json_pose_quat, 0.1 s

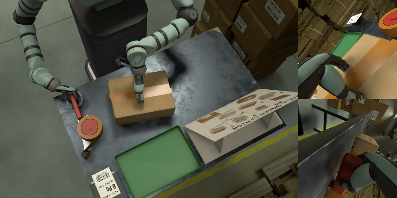R 351 -337 829, 90 -8 -44, 9 100 0, 16, tips 13 25 104, 22 53 105, 4 54 104. L 456 -70 916, 1 0 -100, -96 28 -1, 64, tips 13 -1 104, 18 -77 105, 4 -77 105. Base. Camera 912 -281 2092, -32 19 -93, 46 89 2
{"right": {"position": [0.351, -0.337, 0.829], "rotation": [0.530, 0.039, 0.846, -0.025], "gripper": 0.016, "thumb": [0.013, 0.025, 0.104], "index": [0.022, 0.053, 0.105], "middle": [0.004, 0.054, 0.104]}, "left": {"position": [0.456, -0.070, 0.916], "rotation": [0.004, -0.600, 0.800, -0.003], "gripper": 0.064, "thumb": [0.013, -0.001, 0.104], "index": [0.018, -0.077, 0.105], "middle": [0.004, -0.077, 0.105]}, "base": [0.000, 0.000, 0.000]}

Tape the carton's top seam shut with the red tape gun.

{"right": {"position": [0.354, -0.337, 0.842], "rotation": [0.530, 0.046, 0.846, -0.030], "gripper": 0.001, "thumb": [0.017, 0.059, 0.087], "index": [0.016, 0.032, 0.095], "middle": [0.004, 0.043, 0.100]}, "left": {"position": [0.455, -0.069, 0.908], "rotation": [0.004, -0.601, 0.799, -0.003], "gripper": 0.048, "thumb": [0.015, -0.007, 0.105], "index": [0.018, -0.078, 0.105], "middle": [0.004, -0.073, 0.106]}}
